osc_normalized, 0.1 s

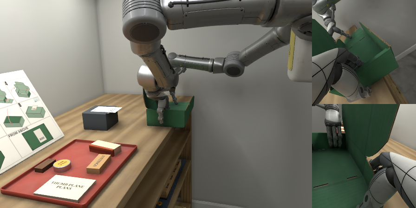R 685 -238 876, -35 32 -88, 49 87 12, 104, tips 9 -12 132, 25 112 135, 7 113 136, -11 113 131. L 580 36 881, 1 -2 -100, -20 98 -2, 40, tips 16 -32 133, 25 -88 136, 6 -89 135, -12 -106 132. Base. Camera 126 950 1226, 45 -85 -26, -89 -46 -4

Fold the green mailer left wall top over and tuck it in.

[0.000, 0.000, 0.000, 0.000, 0.000, 0.000, -0.79, 0.000, 0.000, 0.000, 0.000, 0.000, 0.000, 0.000, 0.000, 0.000, 0.000, 0.000, 0.000, 0.000, 0.000, 0.000, 0.000, 0.000, 0.000, 0.29, 0.000, 0.000, 0.000, 0.000, 0.000, 0.000, 0.000, 0.000, 0.000, 0.000, 0.000, 0.000, 0.000, 0.000, 0.000]
